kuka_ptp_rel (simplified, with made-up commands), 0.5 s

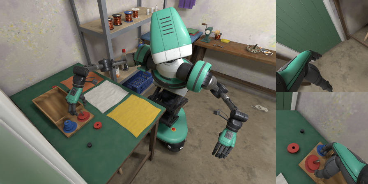R joints 92 51 -46 90 64 -83 17, 677 -278 869, 0 0 -100, 98 19 0, 62, tips 15 8 124, 23 85 126, 6 85 125, -10 40 66, -21 39 59. L joints -27 19 63 137 68 -75 -20, 311 459 685, 0 0 -100, -100 0 0, 96, tips 15 12 123, 21 -106 124, 4 -106 125, -13 -107 122, -28 -104 102. Torso joints 78. Base. Camera 895 311 1488, -59 -44 -68, -59 81 -1

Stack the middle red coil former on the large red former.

R: PTP_REL {A1 0.72, A2 -5.43, A3 -1.81, A4 3.85, A5 -3.89, A6 -2.54, A7 7.38}
R: GRIP(62.1)
